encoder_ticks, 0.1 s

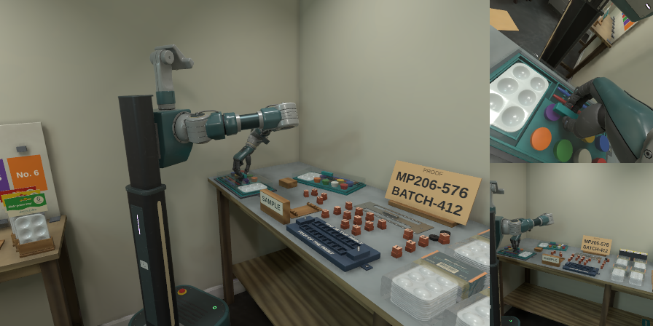R joints 99 50 -115 108 -52 77 75, 377 -139 58, 0 0 -100, -87 48 0, 9, tips 15 36 124, 23 60 125, 6 59 125, -11 42 56, -22 42 51. Torso joints 631. Base. Camera -798 -968 488, 79 55 -25, 56 -83 -4
3176,2620,736,3277,1454,2929,2898,9,15,36,124,23,60,125,6,59,125,-11,42,56,-22,42,51,631,0,0,2048

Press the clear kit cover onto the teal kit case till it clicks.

3166,2616,734,3272,1448,2922,2894,0,16,55,117,22,50,121,5,50,121,-11,42,56,-21,41,52,630,0,0,2048
